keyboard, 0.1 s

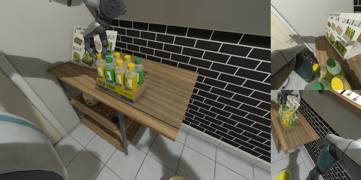R 377 108 115, 0 100 0, 1 0 100, 119, tips 21 -14 152, 30 130 154, 6 130 155. L -187 231 545, -1 100 0, 94 1 -34, 21, tips 21 -35 153, 30 -79 155, 6 -73 154. Base. Camera 451, 0 65 76, 100 0 0

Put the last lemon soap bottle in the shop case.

L> x15 thumb -2 16 5 index 1 -12 5 middle -1 -5 2
